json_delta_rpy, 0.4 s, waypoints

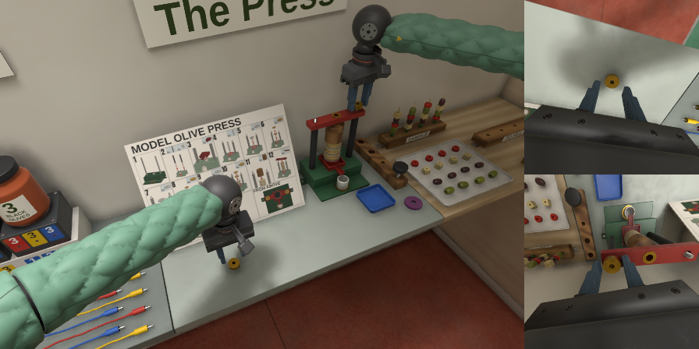R 873 -218 241, 0 0 -100, -13 99 0, 37. L 678 239 53, 0 0 -100, 0 100 0, 40. Base. Camera 238 300 725, 69 -24 -69, -38 -92 -6

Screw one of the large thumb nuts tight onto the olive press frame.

{"right": {"position": {"x": -0.1, "y": 0.6, "z": -0.2}, "rotation": {"roll": -0.1, "pitch": 0.1, "yaw": -39.3}, "grip": 0.17}, "left": {"position": {"x": 0.1, "y": 0.3, "z": -0.2}, "rotation": {"roll": 0.2, "pitch": 0.1, "yaw": 0.2}}}
